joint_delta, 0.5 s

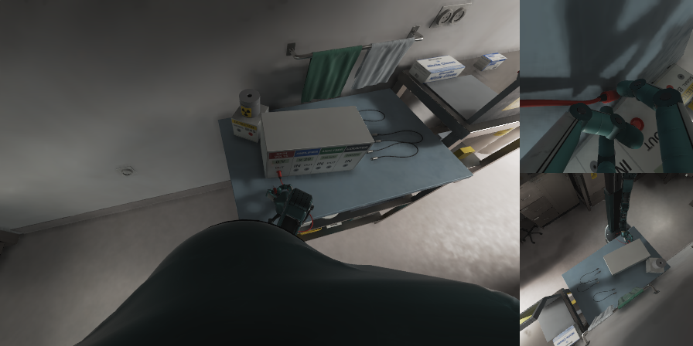R joints 40 -3 112 8 -101 -45, 420 -162 10, 76 9 -64, 64 8 77, 35, tips 0 30 106, 20 12 153, -20 12 152. Torso joints 671. Base. Camera 96 -15 750, 50 -11 -86, -22 -98 0

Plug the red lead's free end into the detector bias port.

R499499490499510500501t500500500i500500500m500500500 B500500500
